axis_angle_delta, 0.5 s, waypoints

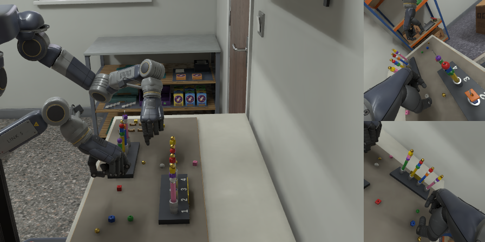R 423 -318 890, 0 0 -100, 100 1 0, 14, tips 17 26 106, 17 68 108, 7 44 74, -10 40 66, -21 39 59. L 503 -27 868, -1 0 -100, 0 100 0, 15, tips 15 -26 125, 15 -69 125, 7 -43 74, -10 -40 66, -21 -39 59. Base. Camera 631 -1271 1462, -1 92 -39, 100 0 -3

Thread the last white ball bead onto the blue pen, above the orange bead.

right position: 0.0 0.0 0.0; thumb: 0.0 0.0 0.0; middle: 0.0 0.0 0.0; ring: 0.0 0.0 0.0; little: 0.0 0.0 0.0
left position: 4.4 -2.8 -6.3; rotation: -0.34 -0.93 0.14 0.6; gripper: 1.5; thumb: 0.0 0.0 0.0; index: 0.0 0.0 0.0; middle: 0.0 0.0 0.0; ring: 0.0 0.0 0.0; little: 0.0 0.0 0.0
base: 0.0 0.0 0.0
